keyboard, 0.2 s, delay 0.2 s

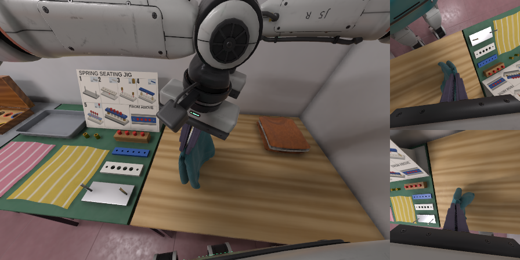R 23 278 326, -24 97 4, 91 24 -34, 3. L -23 275 204, -21 97 13, -91 -24 33, 6. Base. Head -7 46. Camera 1282, 0 72 70, 100 0 0

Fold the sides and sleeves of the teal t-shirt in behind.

R> d3 r9 w18 i2 e4 j4 L> a4 r9 w22 i2 e3 j3 x2
